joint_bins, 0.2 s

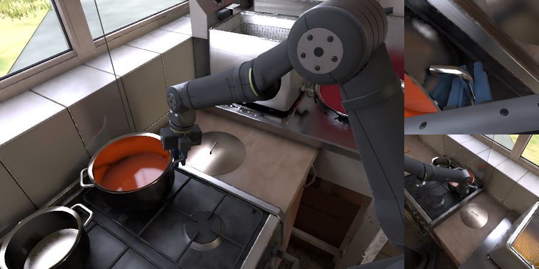R joints 54 45 75 10 57 22, 414 -484 70, 16 3 -99, -97 -16 -16, 10. Camera 419 105 659, -11 -76 -64, -98 19 -6

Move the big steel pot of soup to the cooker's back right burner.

128 128 128 128 128 128 59
